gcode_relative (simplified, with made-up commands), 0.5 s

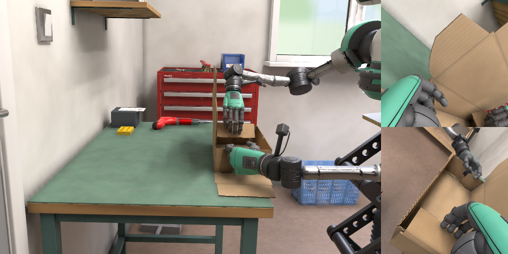R 520 -122 851, 1 0 -100, -3 100 0, 53, tips 15 13 124, 21 80 126, 4 80 125, -12 77 122, -28 77 109. L 529 150 857, 2 -100 -4, -100 -2 3, 21, tips 24 -22 124, 17 -71 125, 7 -44 72, -10 -41 64, -21 -40 58. Base. Camera 624 1189 1152, 5 -97 -22, -100 -6 2

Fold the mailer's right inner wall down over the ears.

T1 G91 G1 X0.0 Y0.0 Z0.0 A0.0 B0.0 C0.0 S51.0
T1 M100 (middle) 1.2 -0.9 -1.2
T2 G91 G1 X3.2 Y0.1 Z-0.2 A0.0 B0.0 C0.0 S27.5
T2 M100 (middle) 0.0 0.2 1.1
T2 M100 (little) 0.3 -0.2 1.2
